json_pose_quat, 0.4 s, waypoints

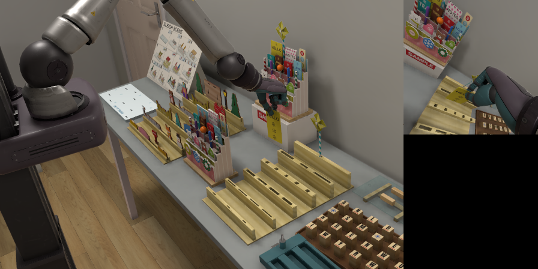R 649 41 252, 12 1 -99, 99 9 12, 0, tips 15 39 125, 17 51 126, 7 44 66, -10 41 59, -22 41 54. Base. Camera 81 -1037 917, 25 82 -51, 92 -36 -13
{"arm": {"position": [0.649, 0.041, 0.252], "rotation": [0.038, 0.674, 0.737, 0.044], "gripper": 0.000, "thumb": [0.015, 0.039, 0.125], "index": [0.017, 0.051, 0.126], "middle": [0.007, 0.044, 0.066], "ring": [-0.010, 0.041, 0.059], "little": [-0.022, 0.041, 0.054]}, "base": [0.000, 0.000, 0.000]}

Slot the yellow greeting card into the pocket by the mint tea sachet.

{"arm": {"position": [0.571, 0.169, 0.310], "rotation": [0.034, 0.674, 0.737, 0.044], "thumb": [0.016, 0.046, 0.122], "index": [0.018, 0.045, 0.123], "ring": [-0.010, 0.041, 0.060], "little": [-0.021, 0.041, 0.054]}}
